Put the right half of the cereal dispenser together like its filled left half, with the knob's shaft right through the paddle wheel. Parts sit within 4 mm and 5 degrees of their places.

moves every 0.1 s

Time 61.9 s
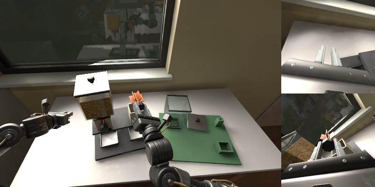C543 R499615353472501596580555523037e574641270 L403650368507562579600500491020e360608260

R496519502
R499513500
R500505500
hold
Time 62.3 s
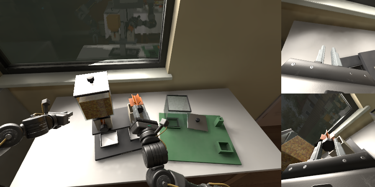C543 R498620353474500596580556522037e571642268 L403650368507562579600500491020e360608260

hold
hold
hold
R500498500
hold
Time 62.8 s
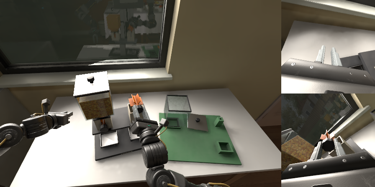C543 R498620353473500596580556522037e571642268 L403650368507562579600500491020e360608260

hold
hold
R500503498501501501500
R501506497
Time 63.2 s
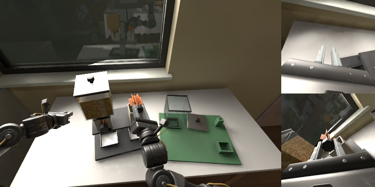C543 R498620353474499597580556522037e571642268 L403650368507562579600500491020e360608260

R500509497
R501509499
R500513500
R500516500
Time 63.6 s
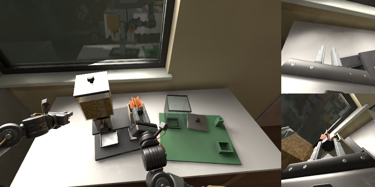C543 R498625352474499597580556522037e571643266 L403650368507562579600500491020e360608260

R500518500
R500518500
R501519500
R501519499
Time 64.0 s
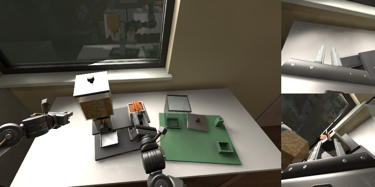C543 R498632352474499597580556522037e572644264 L403650368507562579600500491020e360608260

R500519499
R500519500
R500518500
R501516500
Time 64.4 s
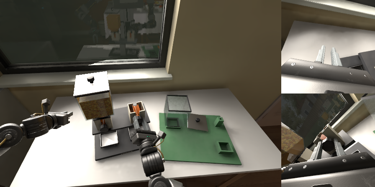C543 R498640352474499597580556522037e573644262 L403650368507562579600500491020e360608260

R500510500
hold
hold
hold
R500500499500501500513
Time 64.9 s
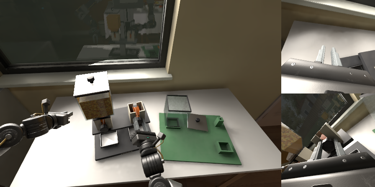C543 R498641352474499597580556522037e572645261 L403650368507561579600500491020e360608260

hold
hold
R501500500
hold
hold
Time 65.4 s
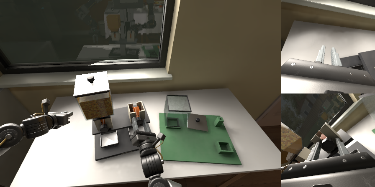C543 R498641352475499597580556521050e572645261 L403650368507561579600500491020e360608260

hold
R502500492e505501499
R505500482499499500500
R509499471
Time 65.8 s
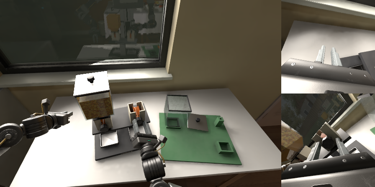C543 R499641348474500597580556521050e574645260 L403650368507562578600500491020e360607260

R513495468498497499490
R519488480496493498500
R524481497493488496500
R528476512491485495500
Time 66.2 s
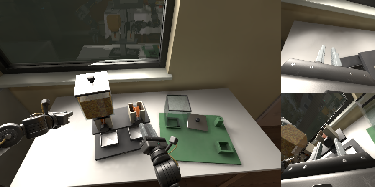C543 R507636342464507593579555526040e587644258 L403650368507561579600500491020e360607260

R530476519489484493500
R532476522488485492500
R535477523487487491500
R538480524486490489500
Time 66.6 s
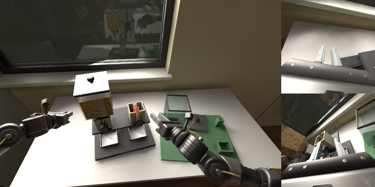C543 R519627350449526582579551533040e615623275 L403650368507561579600500491020e360607260

R542484526486492488500e556404544
R545489527486495486500
R546494526485499485500
R544498525486502484500
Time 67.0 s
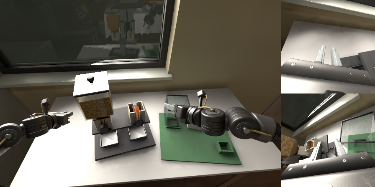C543 R536623360452550573586541529040e632590289 L403650368507561579600500491020e360607260

R543502525487505484500
R540507523489507484500
R538509521491509483500
R534511519492511483500
